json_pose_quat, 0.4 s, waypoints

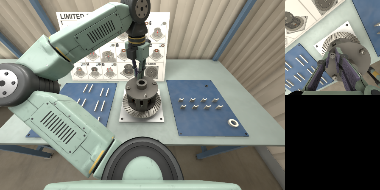R 613 21 165, 0 0 -100, -58 -82 0, 16. Base. Head 0 50. Camera 233 0 459, 64 0 -77, 0 -100 0
{"arm": {"position": [0.613, 0.021, 0.165], "rotation": [0.001, 0.953, -0.303, 0.000], "gripper": 0.016}, "base": [0.000, 0.000, 0.000], "head": [0.001, 0.873]}

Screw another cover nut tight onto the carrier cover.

{"arm": {"position": [0.613, 0.022, 0.165], "rotation": [-0.001, 0.718, -0.696, 0.000], "gripper": 0.010}}
